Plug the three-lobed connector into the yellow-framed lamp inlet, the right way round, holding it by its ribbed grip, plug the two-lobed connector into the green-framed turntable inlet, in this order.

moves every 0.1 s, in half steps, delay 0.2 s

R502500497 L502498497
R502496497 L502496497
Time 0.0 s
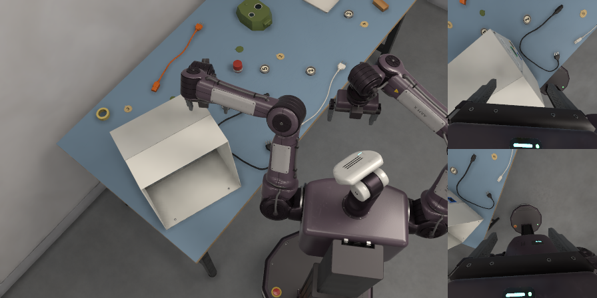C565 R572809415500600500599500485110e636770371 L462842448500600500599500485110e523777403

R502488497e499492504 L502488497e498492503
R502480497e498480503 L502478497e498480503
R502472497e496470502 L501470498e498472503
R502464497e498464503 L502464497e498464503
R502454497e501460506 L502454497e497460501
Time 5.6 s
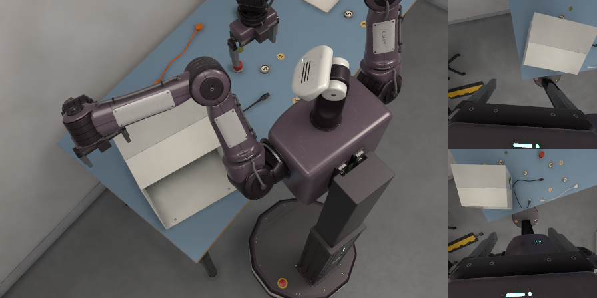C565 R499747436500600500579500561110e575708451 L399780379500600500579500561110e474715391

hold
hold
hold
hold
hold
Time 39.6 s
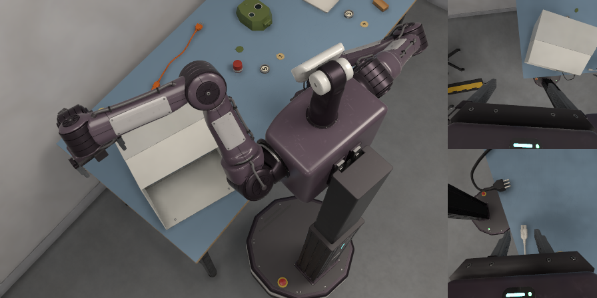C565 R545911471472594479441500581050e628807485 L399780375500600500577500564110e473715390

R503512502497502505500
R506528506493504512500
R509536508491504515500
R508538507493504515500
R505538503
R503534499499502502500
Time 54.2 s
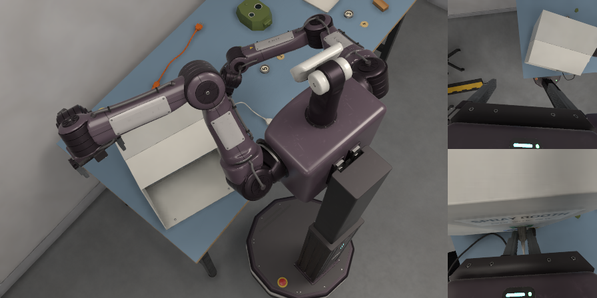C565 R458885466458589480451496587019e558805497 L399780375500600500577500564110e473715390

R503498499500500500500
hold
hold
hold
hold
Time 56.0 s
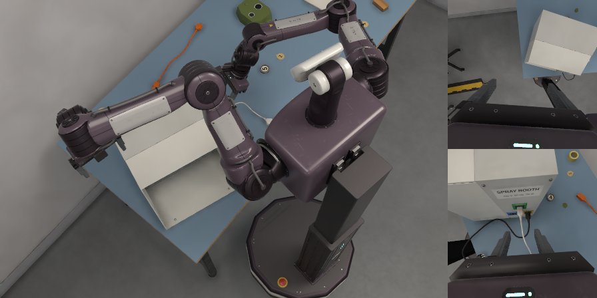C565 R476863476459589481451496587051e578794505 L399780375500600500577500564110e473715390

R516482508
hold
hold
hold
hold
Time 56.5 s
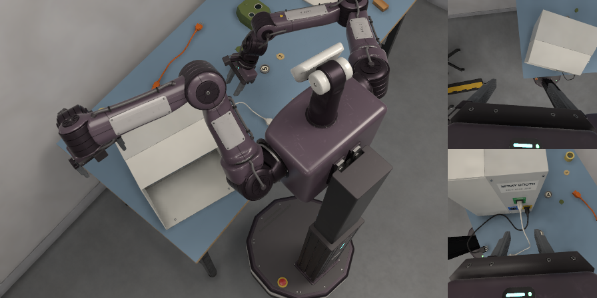C565 R481858479459589481451496587051e582791505 L399780375500600500577500564110e473715390

hold
hold
hold
hold
hold
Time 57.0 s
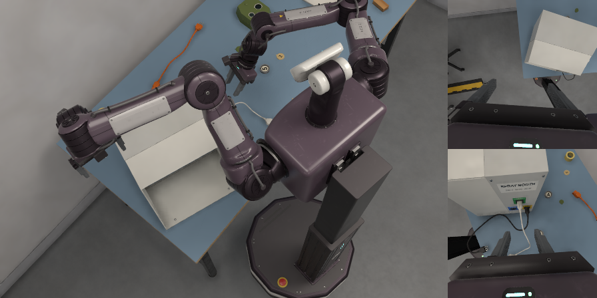C565 R481858479459589481451496587051e582791505 L399780375500600500577500564110e473715390

hold
hold
hold
hold
hold
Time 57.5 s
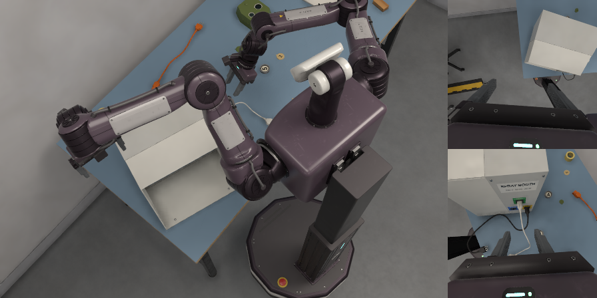C565 R481858479459589481451496587051e582791505 L399780375500600500577500564110e473715390

done
